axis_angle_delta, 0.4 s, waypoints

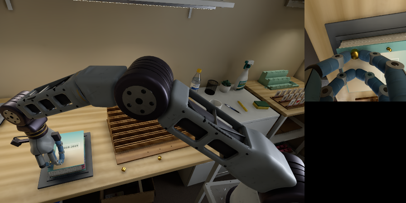R 928 -271 873, -13 -1 -99, 5 -100 0, 11, tips 17 -14 146, 18 13 146, -18 6 145, -18 -5 145. Base. Camera 693 164 1458, -19 -79 -58, -98 16 10

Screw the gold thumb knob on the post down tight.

position: 0.1 0.8 -0.1; rotation: -0.01 0.00 -1.00 26.3; gripper: 0.0; thumb: 0.1 0.9 -0.4; index: 0.0 -1.3 -0.5; middle: 0.0 -1.2 -0.6; ring: 0.0 1.2 -0.6
base: 0.0 0.0 0.0
